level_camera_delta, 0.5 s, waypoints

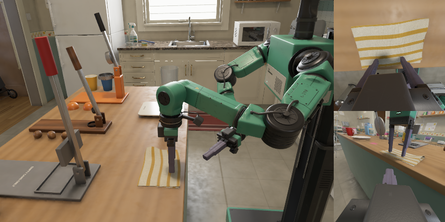R 129 484 694, -77 20 -61, -62 1 79, 0. L 6 461 634, 0 100 0, 6 0 100, 64. Camera 485, -1 41 91, 100 2 0

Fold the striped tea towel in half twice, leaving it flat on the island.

R471514468500498503501 L500500501
